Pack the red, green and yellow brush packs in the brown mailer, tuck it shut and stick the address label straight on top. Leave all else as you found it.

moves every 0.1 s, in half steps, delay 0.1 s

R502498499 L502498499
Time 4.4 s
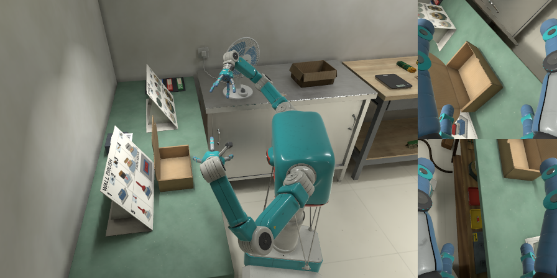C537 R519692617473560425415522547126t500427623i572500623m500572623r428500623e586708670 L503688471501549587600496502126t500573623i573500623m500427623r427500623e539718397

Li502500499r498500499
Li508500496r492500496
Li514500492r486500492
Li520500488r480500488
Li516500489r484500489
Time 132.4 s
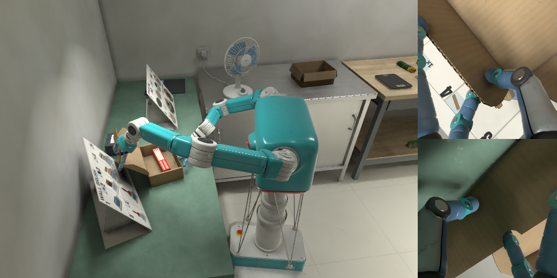C537 R458748544427562470442421477031t500478623i592500612m500523623r404500608e521726627 L402704498444580522581548532000t500506621i578500620m500496622r424500622e495663449

L522484506498500505500
L537474514499502510500t500487492m500522483e521458475
L551470518499502514500
L560470522499502514500
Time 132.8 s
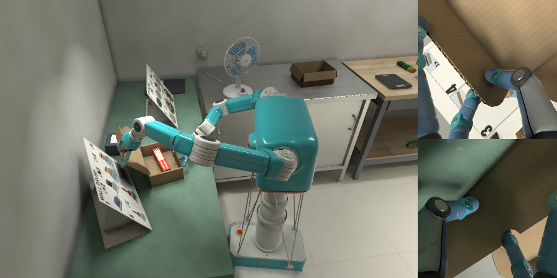C537 R458748544427562470442422477029t500478623i592500612m500521623r404500608e521726627 L409700500438576522578554531000t500506621i577500621m500496622r424500622e499655444

L560472522499504514500
L561478524498504517500
Rm500499500 L563484525498504517500
L563488525498504517500e527462492
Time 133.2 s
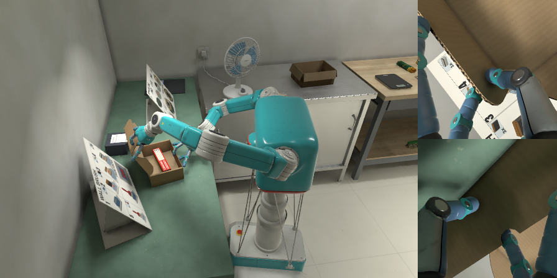C537 R458748544427562470442421477029t500478623i592500612m500520623r404500608e521726627 L422695505430568523571564528000t500506622i576500621m500496622r424500622e505646438

L558490523498504517500
L546492518498502513500
Rm500501500 L533494511498500508500
hold
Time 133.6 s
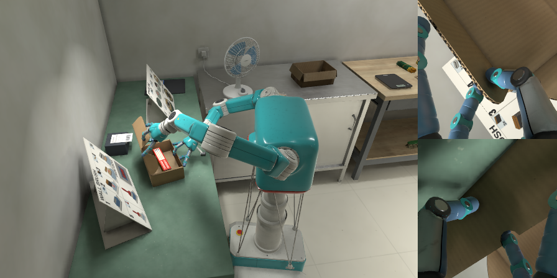C537 R458748544427562470442421477028t500478623i592500612m500520623r404500608e521726627 L431694509424561523565572526000t500507622i576500621m500496622r424500622e509641438

Rm500502500
L503496501
L503496501
Lt500490494m500516489
Lt500496498m500506497
Lt500501500m500499500
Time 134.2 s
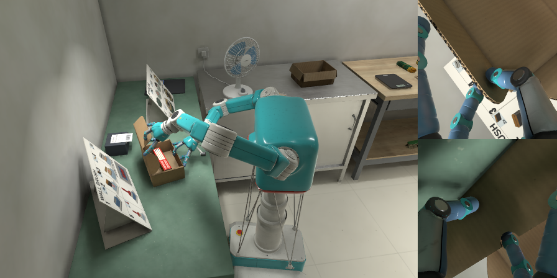C537 R458748544427562470442421477030t500478623i592500612m500522623r404500608e521726627 L432694510424560523565572526000t500507622i576500621m500496622r424500622e509641438

Lt500502500m500498500
Lt500503499m500497499
Lt500504499m500496499
Lt500512500i509500495m500487501r490500495
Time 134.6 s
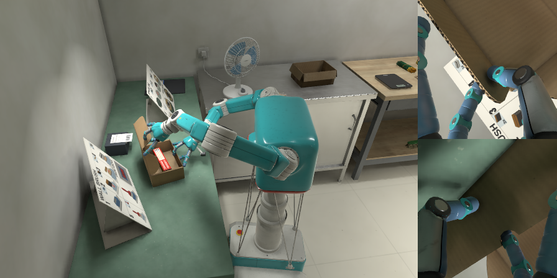C537 R458748544427562470442421477030t500478623i592500612m500522623r404500608e521726627 L432694510424560523565572526003t500510622i576500621m500493622r424500622e509641438

Lt500510501i514500492m500487501r486500492
Lr486500491
Lt500502501i512500492m500494501r489500492
L504496498i509500494r492500494
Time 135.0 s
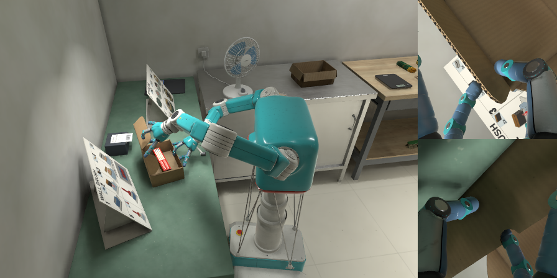C537 R458748544427562470442421477030t500478623i592500612m500522623r404500608e521726627 L432694510424560523565572526025t500520623i588500615m500481622r412500615e509641438

L510492497i506500496r494500495
L516488496i504500497
L518484495
L516486496r498500498
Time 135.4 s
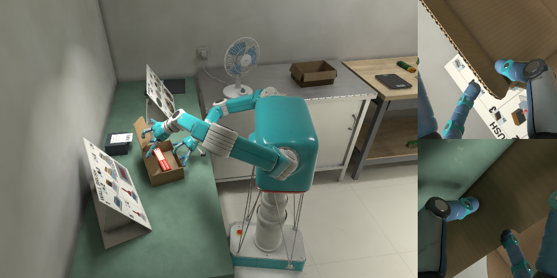C537 R458748544427562470442421477030t500478623i592500612m500522623r404500608e521726627 L434692509424560523565572526027t500520623i596500609m500480623r406500610e511640436

L510490497
hold
Lr497500497
hold
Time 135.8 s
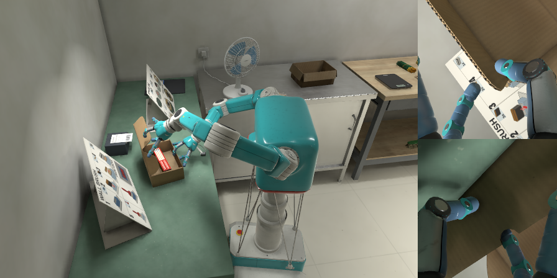C537 R458748544427562470442421477030t500478623i592500612m500522623r404500608e521726627 L435691508424560523565572526027t500520623i596500609m500480623r406500610e511639436

L504496500
L506494499
L508492498
L512488496
L518486495
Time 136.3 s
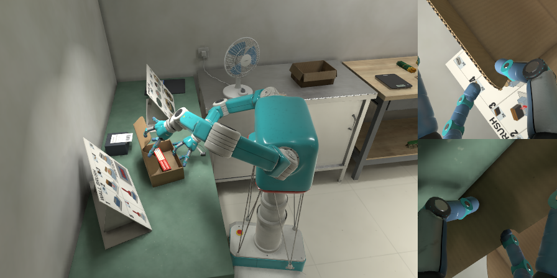C537 R458748544427562470442421477030t500478623i592500612m500522623r404500608e521726627 L436690508424560523565572526027t500520623i596500609m500480623r406500610e512639435

R506496494501504502500 L522482495e516486491
R512498489501508502500 L526478493e519484490
R523498479500514500500 L532476492e522486486
R529498473499520498500 L536476492e523488483
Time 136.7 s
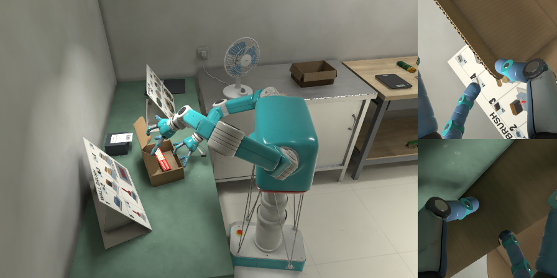C537 R460748543426561474442421479031t500478623i592500612m500522623r404500608e520727624 L441687507424560523565572526027t500520623i596500609m500480623r406500610e516636432

R537498468500524500500 L539478497501498497500e521486489
R542498468500526500500m500499500 L541482500500496496500e518484495
R541496471500524500500i504500496m500498500 L542490507501494493500e514484504
R540498474500522500500 L541496509501490490500
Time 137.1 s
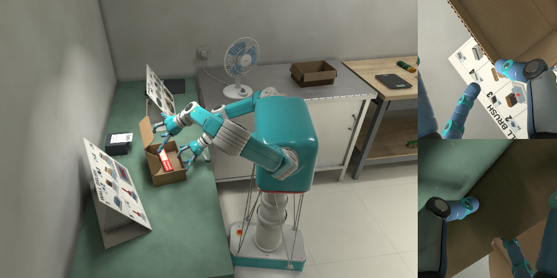C537 R467748537422562487439421490032t500478623i592500612m500523623r404500608e518731612 L449683506425562522566570528027t500520623i596500609m500480623r406500610e520633431

R541498475500520500500 L539502513502490487500
R544498476500516500500m500497499 L540502515502490487500
R545498478500512500500 L540504515502488487500
R546498480500512500500m500496499 L541504517502488487500
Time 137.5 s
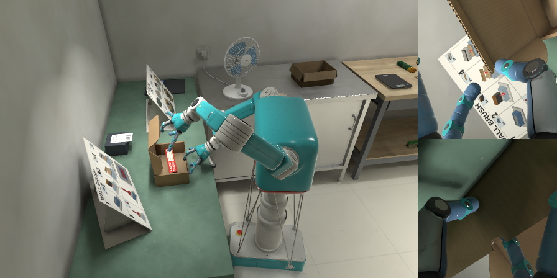C537 R476748532421562498438421498032t500478623i592500612m500523624r404500608e518734601 L457684509429568517569564534027t500520623i596500609m500480623r406500610e521630435

R541500483500508500500 L541504517502490487500
R534498486m500496499 L540504515502490487500
R517488493e496494488 L538504516501490488500
R502476499i502500498m500496499e490484494 L535504515501490488500
